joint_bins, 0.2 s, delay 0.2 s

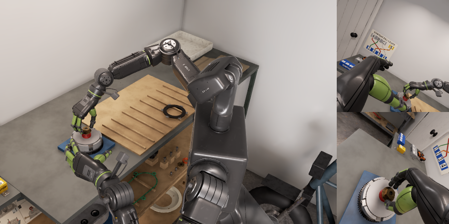R joints -63 128 53 95 119 -39 -21, 526 -223 109, -1 0 -100, 65 76 -1, 36, tips 15 21 124, 24 72 126, 7 73 125, -10 40 66, -21 39 59. L joints 23 46 -3 140 65 -50 81, 408 107 304, 16 -96 -24, -97 -10 -24, 96, tips 15 12 123, 21 -106 124, 4 -106 125, -13 -107 122, -28 -104 102. Torso joints 380. Base. Camera 135 987 1107, 4 -81 -58, -99 -11 9

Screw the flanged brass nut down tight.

128 154 111 88 181 83 33 96 128 128 128 128 128 128 128 128 128 128 128 128 128 128 128 129 128 128 128 128 128 128 255 128 128 128 128 128 128 128 128 128 128 128 128 128 128 128 127 128 128 128
